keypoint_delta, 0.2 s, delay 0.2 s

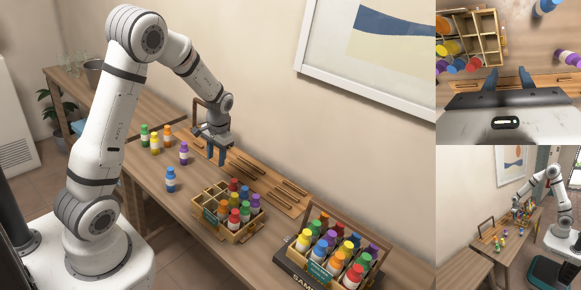R 31 660 842, 1 100 0, -70 1 72, 46. Base. Camera 793, 3 58 81, 100 -6 0

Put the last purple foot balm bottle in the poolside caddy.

R434506577499501502499500501
